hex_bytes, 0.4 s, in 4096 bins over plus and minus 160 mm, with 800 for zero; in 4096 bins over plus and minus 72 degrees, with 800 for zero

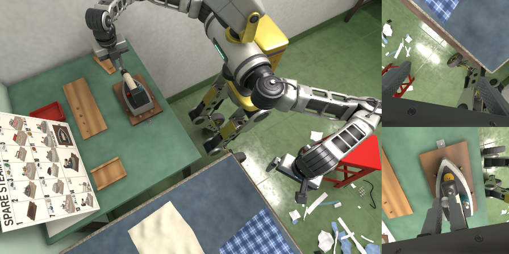R -295 664 588, -1 100 0, 88 1 48, 13. L 303 716 152, 0 100 0, -85 0 53, 110. Base. Camera 863, -1 90 43, 100 1 0

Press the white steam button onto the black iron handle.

81B87483D800800800FED800800800800800800000800800800
